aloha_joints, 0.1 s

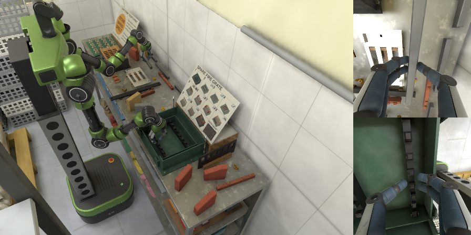R joints 27 -3 132 15 -100 158, 398 -364 63, -14 -1 -99, -99 -2 14, 21, tips 0 -19 144, 12 19 146, -12 19 146. L joints 20 36 85 14 -86 159, 670 411 111, -6 1 -100, 99 -8 -6, 12, tips 0 16 144, 12 -13 146, -12 -13 146. Torso joints 608. Base. Camera 20 -1278 1247, 34 61 -71, 88 -48 1
[0.349, 0.621, 1.476, 0.246, -1.505, 2.770, 0.10, 0.000, 0.016, 0.144, 0.012, -0.013, 0.146, -0.012, -0.013, 0.146, 0.480, -0.045, 2.298, 0.255, -1.740, 2.752, 0.16, 0.000, -0.019, 0.144, 0.012, 0.019, 0.146, -0.012, 0.019, 0.146, 0.608, 0.000, 0.000, 0.000]

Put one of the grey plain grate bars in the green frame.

[0.301, 0.565, 1.703, 0.284, -1.669, 2.764, 0.00, 0.000, -0.002, 0.136, 0.012, 0.004, 0.139, -0.012, 0.004, 0.139, 0.481, 0.074, 2.415, 0.273, -1.903, 2.764, 0.21, 0.000, -0.022, 0.145, 0.012, 0.023, 0.146, -0.012, 0.023, 0.146, 0.608, 0.000, 0.000, 0.000]
